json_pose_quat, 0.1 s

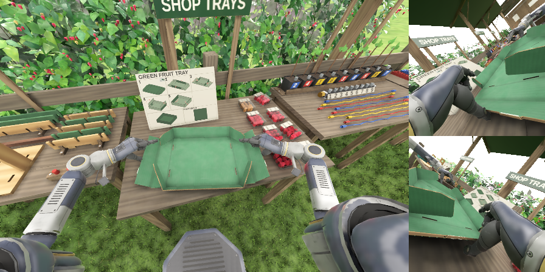R 467 -252 59, 35 58 -74, 38 63 68, 67, tips 16 -8 122, 15 105 123, 6 44 75, -10 40 66, -22 39 60. L 501 211 60, 36 -58 -73, -38 62 -68, 71, tips 15 12 123, 16 -106 124, 6 -44 75, -10 -40 66, -22 -39 60. Base. Head -6 49. Camera 110 -7 580, 66 -7 -75, -10 -100 0
{"right": {"position": [0.467, -0.252, 0.059], "rotation": [0.100, 0.250, 0.897, 0.349], "gripper": 0.067, "thumb": [0.016, -0.008, 0.122], "index": [0.015, 0.105, 0.123], "middle": [0.006, 0.044, 0.075], "ring": [-0.010, 0.040, 0.066], "little": [-0.022, 0.039, 0.060]}, "left": {"position": [0.501, 0.211, 0.060], "rotation": [0.103, -0.252, 0.895, -0.352], "gripper": 0.071, "thumb": [0.015, 0.012, 0.123], "index": [0.016, -0.106, 0.124], "middle": [0.006, -0.044, 0.075], "ring": [-0.010, -0.040, 0.066], "little": [-0.022, -0.039, 0.060]}, "base": [0.000, 0.000, 0.000], "head": [-0.099, 0.849]}

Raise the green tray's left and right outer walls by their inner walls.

{"right": {"position": [0.467, -0.248, 0.057], "rotation": [0.101, 0.253, 0.895, 0.353], "thumb": [0.018, -0.008, 0.123], "ring": [-0.010, 0.040, 0.067], "little": [-0.021, 0.039, 0.060]}, "left": {"position": [0.498, 0.198, 0.070], "rotation": [0.098, -0.238, 0.892, -0.372], "gripper": 0.055, "thumb": [0.023, 0.004, 0.125], "middle": [0.006, -0.043, 0.074], "little": [-0.021, -0.039, 0.059]}, "head": [-0.101, 0.848]}
